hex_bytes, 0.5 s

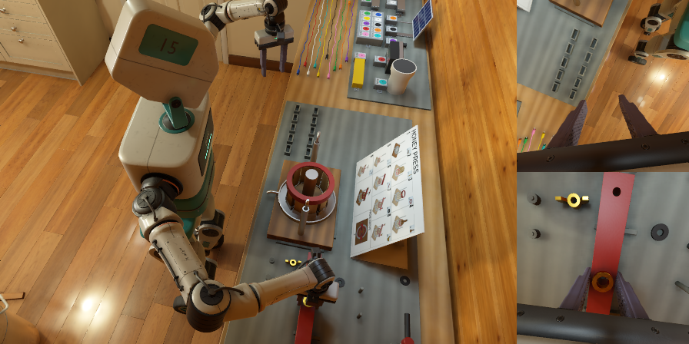R 156 1138 317, 0 100 0, 98 0 -22, 44. L 55 859 1094, 0 100 0, -94 0 -35, 62. Base. Camera 1178, 0 81 59, 100 0 0

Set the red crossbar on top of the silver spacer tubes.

92E84B3D6800800800BCD80080080080080080083D800800800
